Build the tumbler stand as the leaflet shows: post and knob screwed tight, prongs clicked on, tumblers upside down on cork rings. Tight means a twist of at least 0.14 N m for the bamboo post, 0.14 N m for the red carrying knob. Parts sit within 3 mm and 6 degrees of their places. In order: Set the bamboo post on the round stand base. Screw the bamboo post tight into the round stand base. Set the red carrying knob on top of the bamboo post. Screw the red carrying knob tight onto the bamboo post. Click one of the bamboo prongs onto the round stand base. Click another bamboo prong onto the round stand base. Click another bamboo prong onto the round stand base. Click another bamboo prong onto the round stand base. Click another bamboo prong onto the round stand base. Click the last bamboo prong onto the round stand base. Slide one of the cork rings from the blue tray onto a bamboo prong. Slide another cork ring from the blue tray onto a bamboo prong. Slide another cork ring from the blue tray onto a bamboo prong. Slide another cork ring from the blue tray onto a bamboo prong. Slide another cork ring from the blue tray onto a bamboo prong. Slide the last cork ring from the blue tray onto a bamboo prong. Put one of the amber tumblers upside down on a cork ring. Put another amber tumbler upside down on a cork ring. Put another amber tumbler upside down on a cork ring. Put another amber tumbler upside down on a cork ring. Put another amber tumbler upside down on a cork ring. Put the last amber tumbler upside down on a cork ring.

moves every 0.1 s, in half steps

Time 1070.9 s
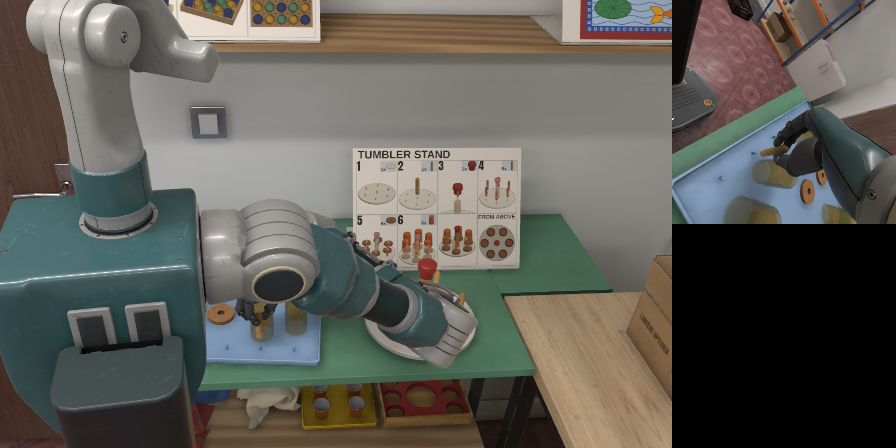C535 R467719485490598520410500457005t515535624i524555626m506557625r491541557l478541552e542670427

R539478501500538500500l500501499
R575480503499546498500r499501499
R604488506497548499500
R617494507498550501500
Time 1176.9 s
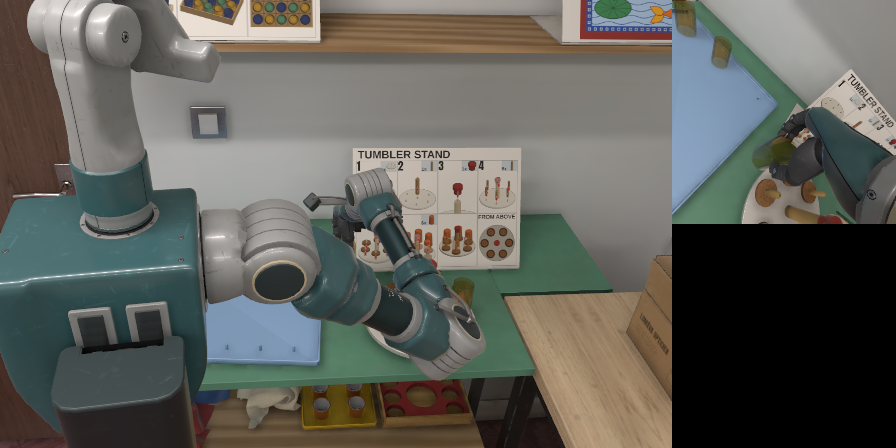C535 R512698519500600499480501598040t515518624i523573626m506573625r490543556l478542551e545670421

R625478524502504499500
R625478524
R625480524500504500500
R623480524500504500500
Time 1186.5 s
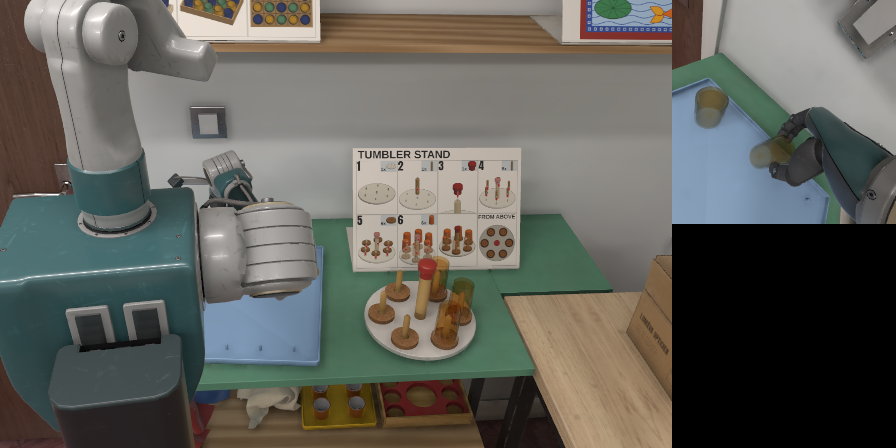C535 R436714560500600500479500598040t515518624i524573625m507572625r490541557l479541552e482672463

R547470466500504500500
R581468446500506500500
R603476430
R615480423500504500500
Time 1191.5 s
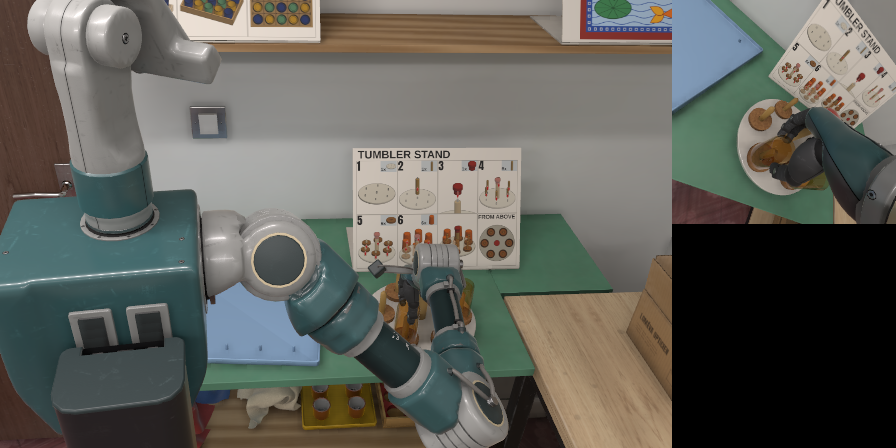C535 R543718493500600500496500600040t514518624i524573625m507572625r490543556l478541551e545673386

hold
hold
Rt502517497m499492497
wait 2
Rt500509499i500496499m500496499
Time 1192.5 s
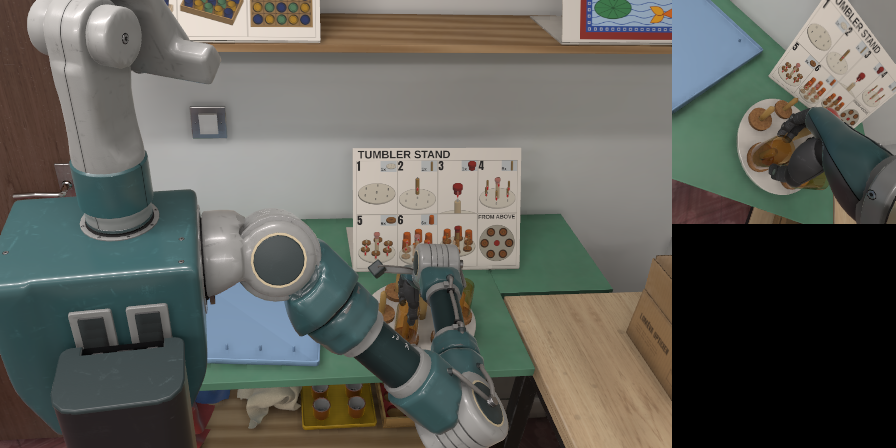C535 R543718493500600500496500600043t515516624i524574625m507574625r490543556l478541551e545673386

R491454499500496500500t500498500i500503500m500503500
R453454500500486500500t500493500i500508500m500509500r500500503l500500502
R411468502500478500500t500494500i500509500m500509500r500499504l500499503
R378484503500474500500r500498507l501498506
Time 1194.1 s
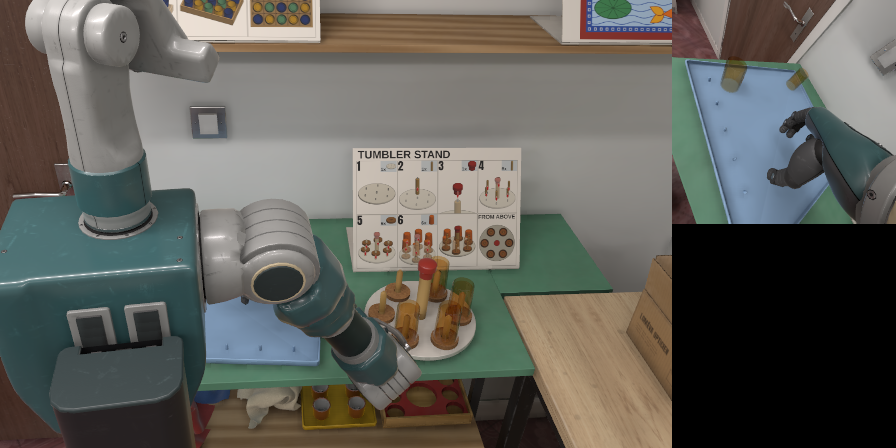C535 R449711496501600500435501576060t515509624i524584625m507584625r490541566l479539559e520689422

R362500500501472502500
R363500502501472502500
R363500502501474502500
R365502501500476500500
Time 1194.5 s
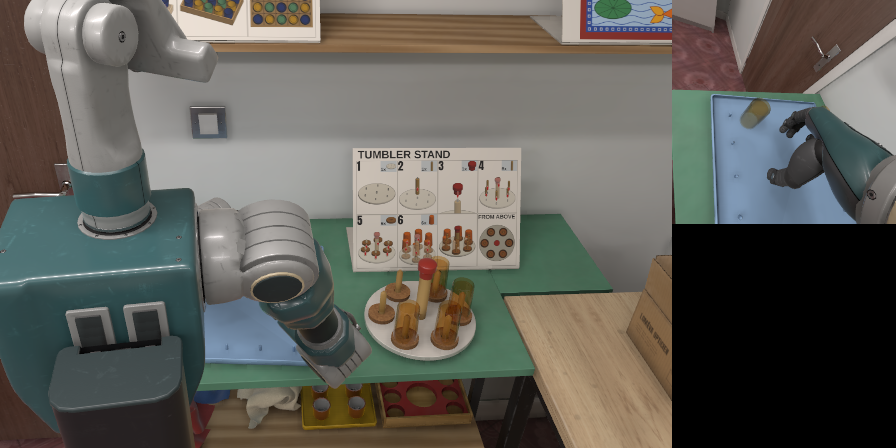C535 R421711497500600500422501562060t515509624i524584625m507584625r490541566l479539559e501691435

R371504501502480499500e413490548
R403514500503482501500e448482546
R439522500501482502500e484478538
R475518500e500486523
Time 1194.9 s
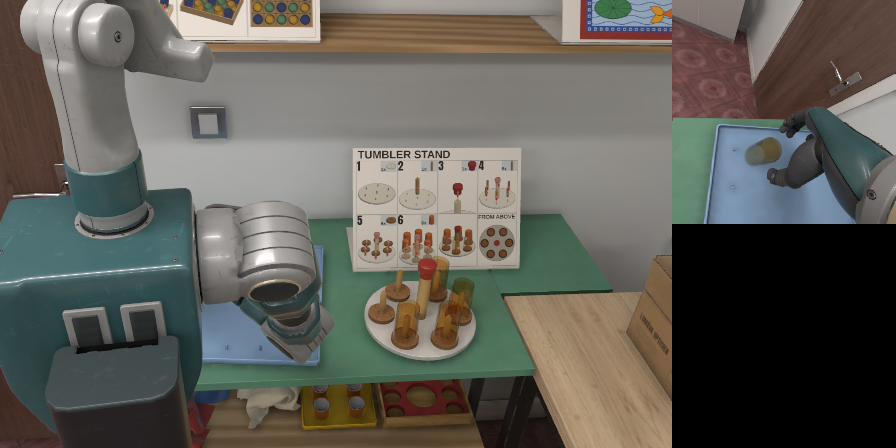C535 R400714497501600500413501550060t515509624i524585625m507584625r490541566l479539559e488688444

hold
R501502496501500502500
hold
hold
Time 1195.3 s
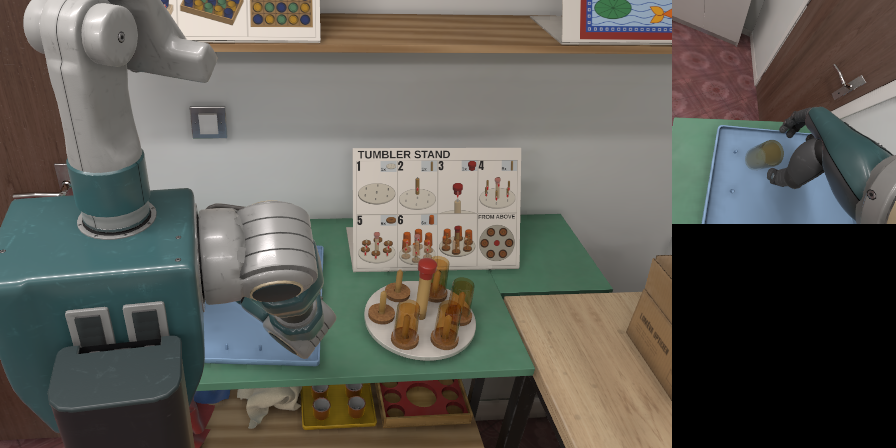C535 R399715497500600500413500549060t515509624i524585625m507584625r490541566l479539559e489687445

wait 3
R499500498
hold
R499500498
hold
hold
R501522496
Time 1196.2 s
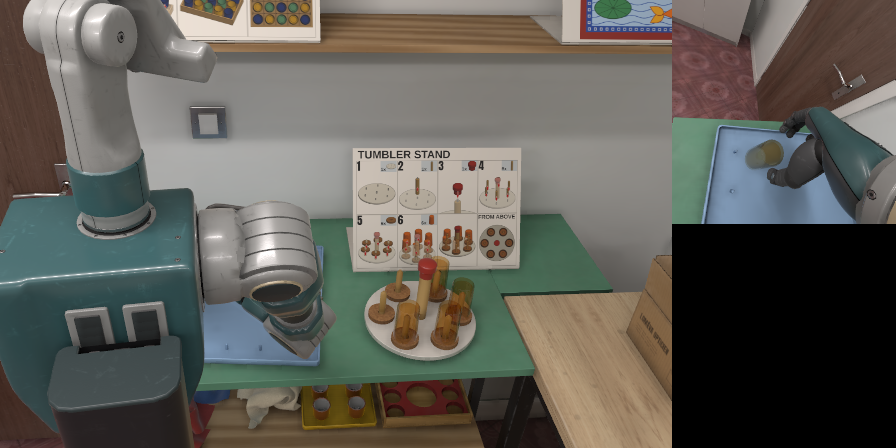C535 R399715497500600500413500549060t515509624i524585625m507584625r490541566l479539559e489687445

R501544496
R501546496
R499530496
R497514497
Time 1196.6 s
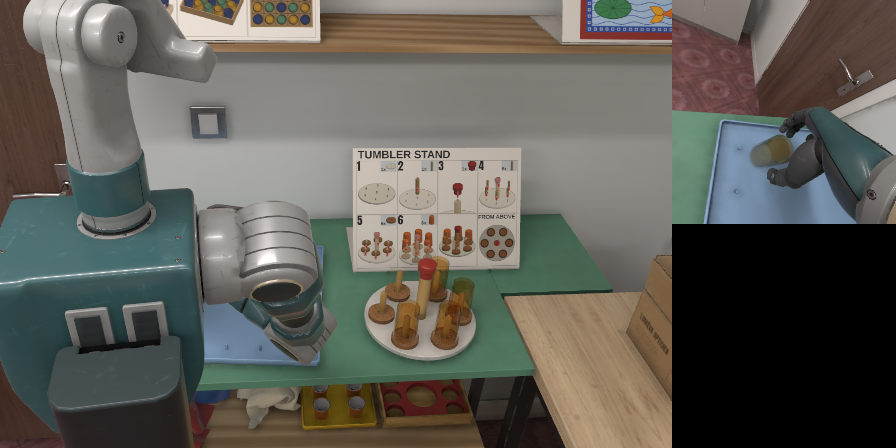C535 R400723497500600500413500549060t515509624i524585625m507584625r490541566l479539559e489689443

hold
R497500499
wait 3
Rt500505500i500495500m500495500
R499500496
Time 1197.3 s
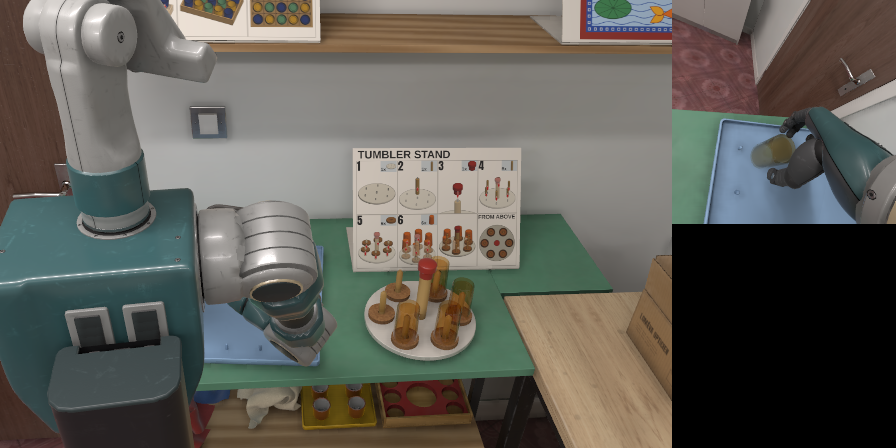C535 R400723497500600500413500549058t515510624i524584625m507583625r490541566l479539559e489689442

Ri500495500m500495500
Rt500504500i500495500m500495500
R497500499t500504500i500495500m500495500
Rt500504500i500495500m500495500
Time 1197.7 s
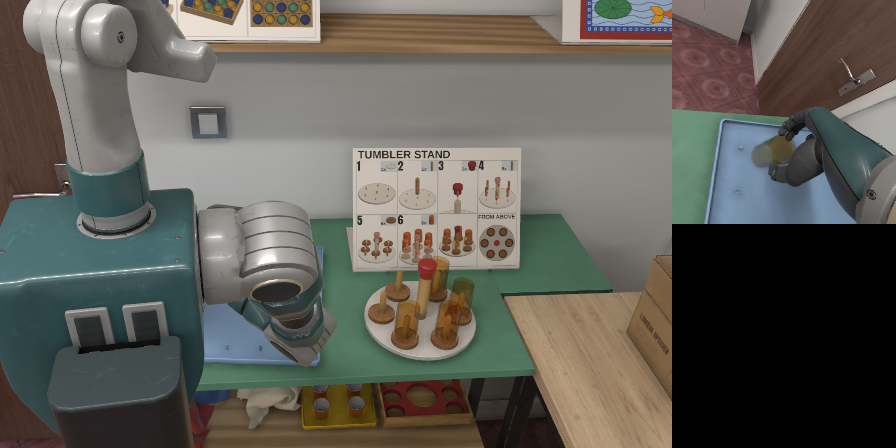C535 R400724497500600500413500549046t515516624i524577625m507576625r490541566l479539559e489689442

Rt500504500i500495500m500495500
Rt501500500i500495500m500498500
Rt500503500i500499500
Rt501510499i499497500m500497499r500500498l500500498
R499492496t501517497i499495499m500494498r500500497
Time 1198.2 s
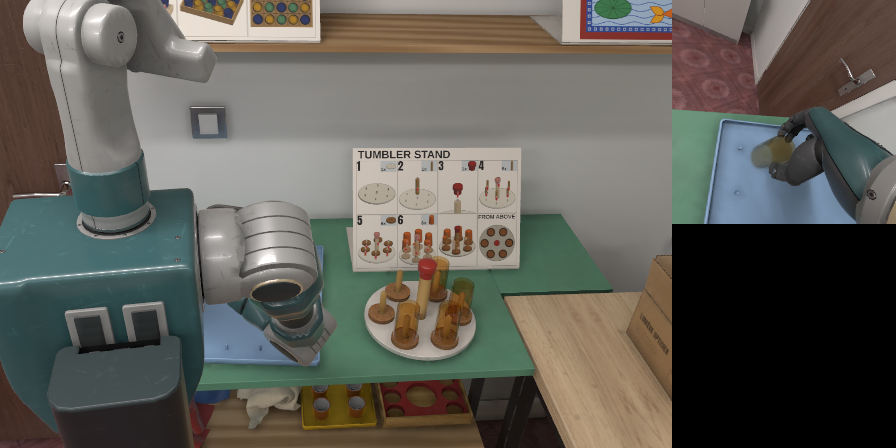C535 R400724497500600500413500549041t515518625i524574626m507574625r490541565l479539559e489689442

R499482496t501517497i499493499m500493498l501500497
R499470498t501517497i499490498m500491498r500500497
R499462498r500500497l501501497
R497462499
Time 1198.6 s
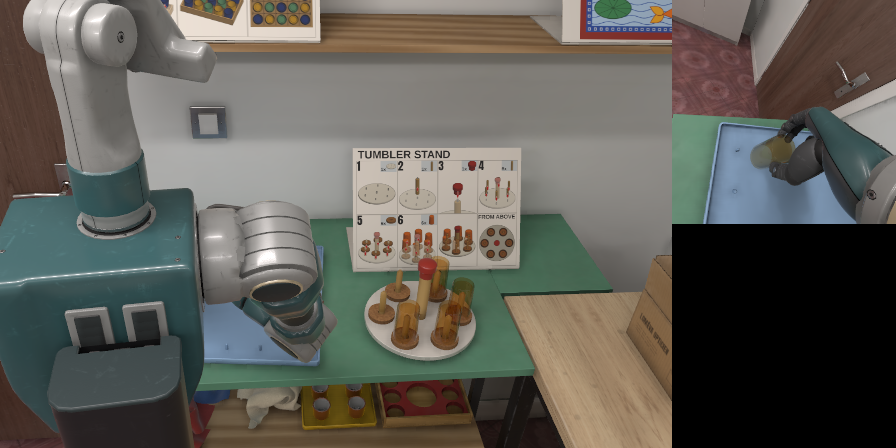C535 R400717497500600500413500549040t515519625i524574626m507573626r490541561l479539555e489688444

R497470499r500500497l500500498
R497482499l500500498
hold
R499498496r500501497l500501498
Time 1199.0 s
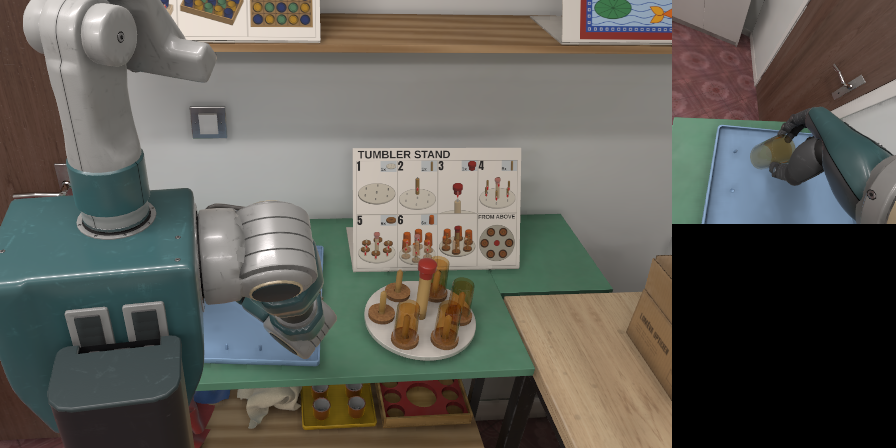C535 R400715497500600500413500549040t515519625i524574626m507573626r490540559l479540553e489687445

hold
R503498497500502500500
R525486504500508500500
R551472512500514500500r500501499l500501499
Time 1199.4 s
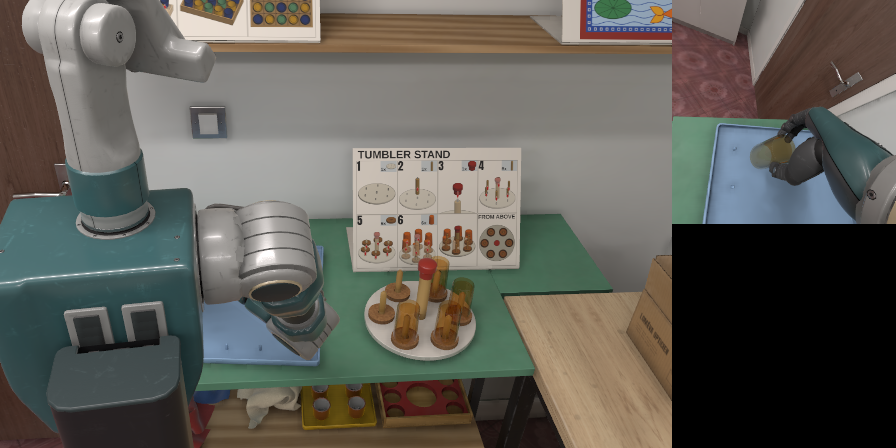C535 R403713498500600500415500552040t515519625i524574626m507573626r490541557l479540552e490687444

R585470519500516500500
R610478523500516500500
R626484526499518498500
R626486526499518498500
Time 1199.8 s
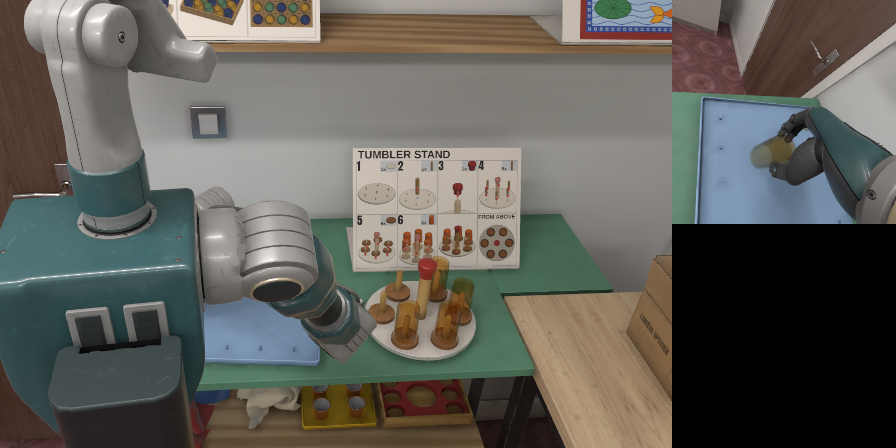C535 R426708503500600500422500562040t515519625i524573626m507573626r490542556l478541551e506686442

R624486526499518498500
R624486528500520500500
R624484528500520500500
R624484528500520500500
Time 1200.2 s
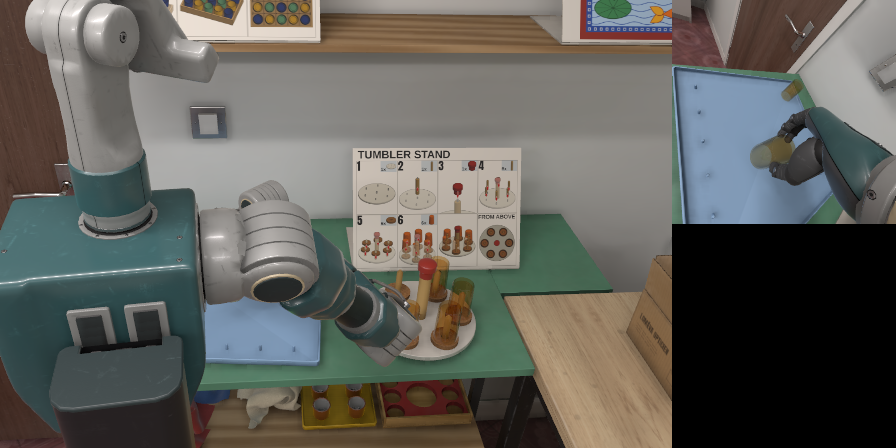C535 R452706510500600500431500572040t515519625i524573626m507573626r490542556l478541551e523681436

R624484526499520498500
R626486526499520498500
R626486526499520498500
R626486528500520500500e553466471
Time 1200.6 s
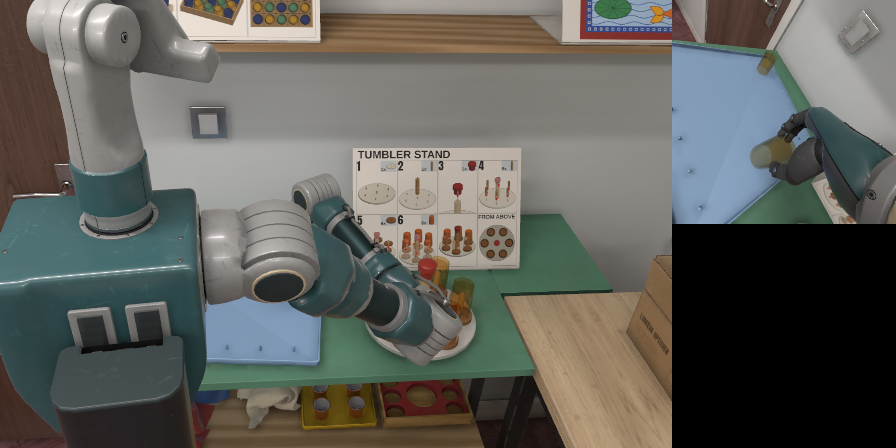C535 R479703515500600500442500581040t515519625i524573626m507573626r490542556l478541551e537673431

R624486528502520499500
R624486528501520497500
R626484526499518498500
R626484526500518500500
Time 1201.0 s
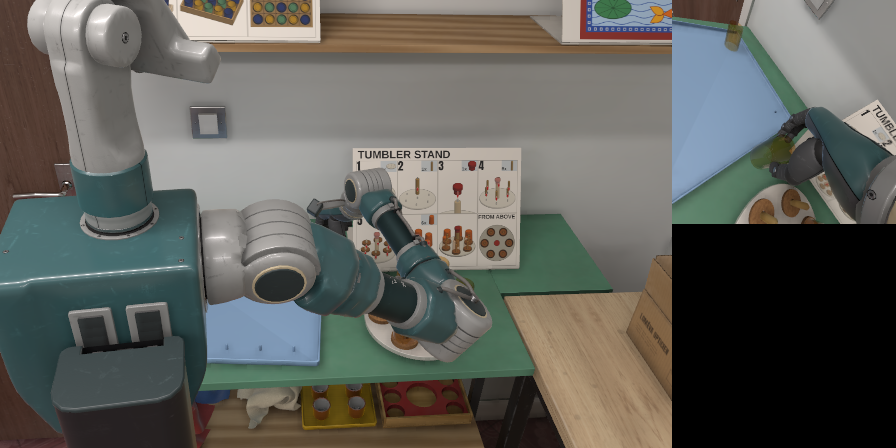C535 R505700522500600500454500589040t515519625i524573626m507573626r490542556l478541551e546666426

R626484528500520500500
R624486526499520498500
R622486527501518497500
R614490523501516497500
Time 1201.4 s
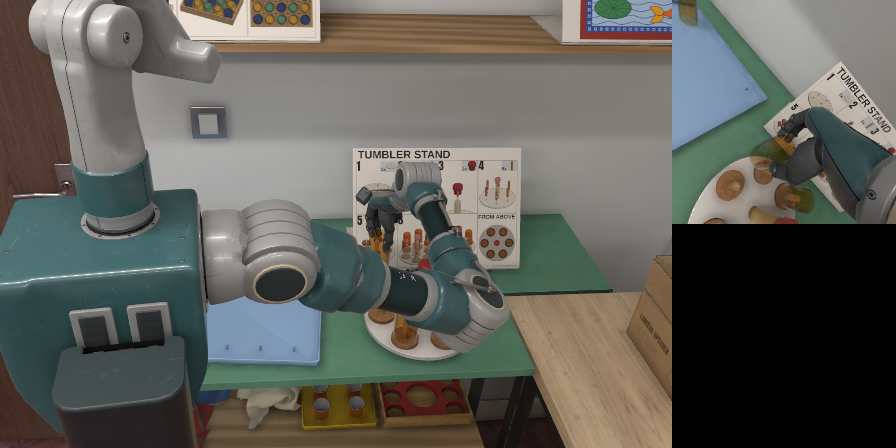C535 R532698528500600500466500594039t515519625i524573626m507573626r490542556l478541551e551660425

R586502516502514499500
R554514509500512500500
R522514503499508498500
hold
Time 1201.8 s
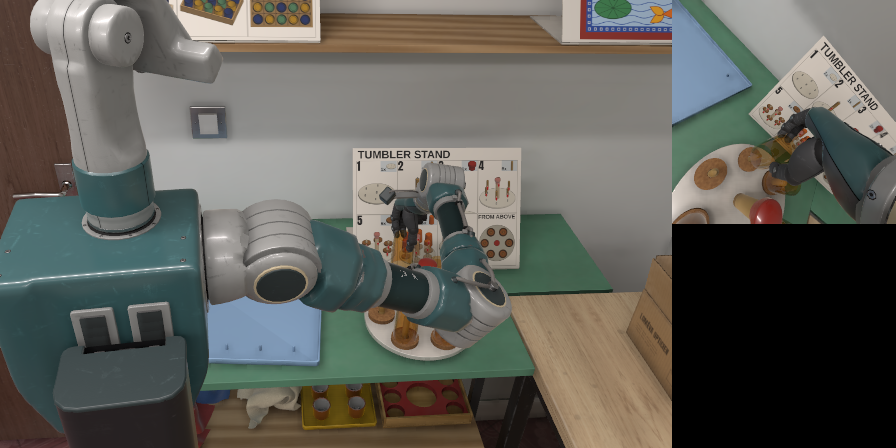C535 R542700530500600500473500596039t515519625i524573626m507573626r490542556l478541551e552658425

hold
hold
hold
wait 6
R497496497t500517496i500491498m499491497r499501499
